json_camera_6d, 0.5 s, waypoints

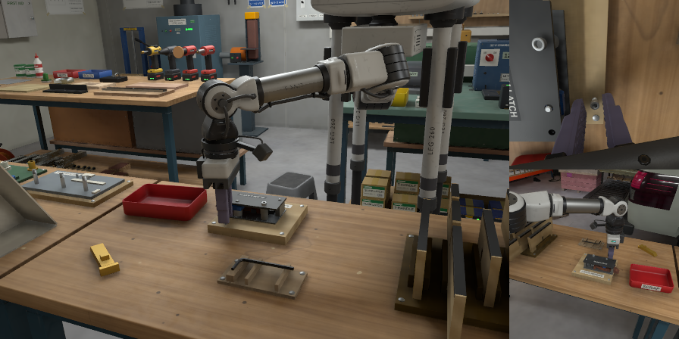R -57 86 852, 4 94 33, -15 33 -93, 20. Base. Camera 404, -4 -94 -33
{"arm": {"position": [-0.057, 0.086, 0.852], "rotation": [0.988, 0.011, -0.157, -0.151, 0.331, -0.931], "gripper": 0.020}, "base": [0.000, 0.000, 0.000]}

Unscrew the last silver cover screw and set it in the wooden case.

{"arm": {"position": [-0.055, 0.049, 0.840], "rotation": [0.309, 0.303, -0.902, -0.951, 0.133, -0.281], "gripper": 0.020}, "base": [0.000, 0.000, 0.000]}
